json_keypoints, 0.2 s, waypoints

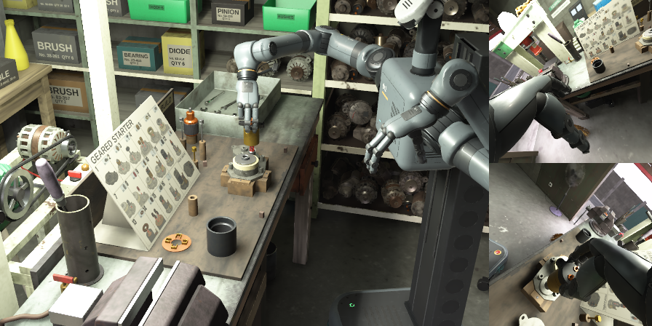R 513 -163 989, 1 1 -100, 12 99 1, 41, tips 16 17 124, 26 75 125, 6 75 125, -13 42 57. L 249 422 1176, 0 1 -100, -100 0 0, 96, tips 17 13 122, 29 -106 123, 6 -107 125, -18 -107 121. Base. Camera 676 1584 1848, -7 -87 -49, -100 8 -1
{"right": {"points": [511.6, -164.7, 1108.6, 508.9, -193.8, 988.3, 516.5, -133.0, 989.0], "thumb": [16.3, 17.5, 123.7], "index": [26.1, 75.2, 124.7], "middle": [5.6, 75.4, 124.9], "ring": [-13.5, 42.0, 57.1]}, "left": {"points": [249.7, 421.3, 1295.6, 191.2, 422.1, 1175.8, 307.2, 422.1, 1175.3], "thumb": [16.9, 12.7, 122.0], "index": [29.1, -106.0, 123.5], "middle": [5.6, -106.9, 124.6], "ring": [-18.0, -107.0, 121.0]}, "base": [0.0, 0.0, 0.000]}

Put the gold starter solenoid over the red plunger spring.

{"right": {"points": [510.7, -163.5, 1094.5, 509.1, -185.5, 974.3, 514.9, -139.0, 974.8], "thumb": [19.4, 45.5, 116.7], "index": [25.2, 60.1, 121.7], "middle": [5.6, 60.8, 120.6], "ring": [-13.3, 41.6, 57.3]}, "left": {"points": [248.9, 421.6, 1295.6, 190.4, 422.4, 1175.9, 306.4, 422.4, 1175.4]}}
